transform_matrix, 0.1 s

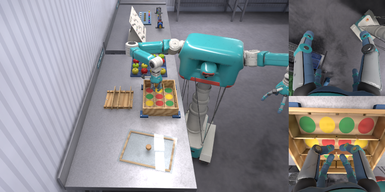R 369 -309 114, -1 3 -100, -91 42 3, 22, tips 0 -17 123, 18 0 123, 0 18 123, -18 0 124. L 467 387 295, 1 0 -100, 0 -100 0, 126, tips 0 73 123, 73 0 123, 0 -73 123, -73 0 123. Base. Camera 1463 3 1067, -70 -26 -67, -34 94 0
right matrix: -0.422 -0.907 -0.013 0.369 -0.906 0.421 0.035 -0.309 -0.026 0.027 -0.999 0.114; gripper: 0.022; thumb: 0.000 -0.017 0.123; index: 0.018 0.000 0.123; middle: 0.000 0.018 0.123; ring: -0.018 0.000 0.124
left matrix: 1.000 -0.001 0.005 0.467 -0.001 -1.000 -0.002 0.387 0.005 0.002 -1.000 0.295; gripper: 0.126; thumb: 0.000 0.073 0.123; index: 0.073 0.000 0.123; middle: 0.000 -0.073 0.123; ring: -0.073 0.000 0.123
base: 0.000 0.000 0.000

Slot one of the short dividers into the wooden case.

right matrix: -0.421 -0.907 -0.005 0.386 -0.906 0.421 0.030 -0.359 -0.025 0.017 -1.000 0.115; thumb: 0.000 -0.018 0.124; index: 0.017 0.000 0.123
